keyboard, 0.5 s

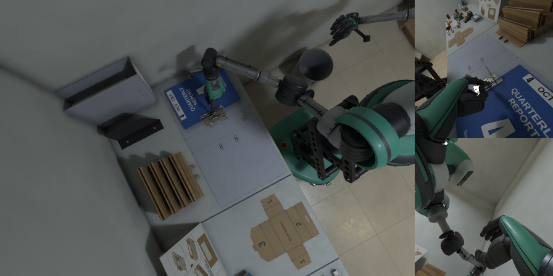R 503 990 519, -74 1 -68, 0 -100 -1, 30, tips 15 24 124, 21 70 125, 4 70 125, -12 70 121, -27 72 109. L -5 1137 334, -19 98 6, -45 -14 88, 0, tips 33 -78 95, 28 -109 122, 5 -40 64, -10 -38 59, -22 -37 55. Base. Camera 2008, -1 99 13, 100 1 0

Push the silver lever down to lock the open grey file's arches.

L> d28 r33 s3
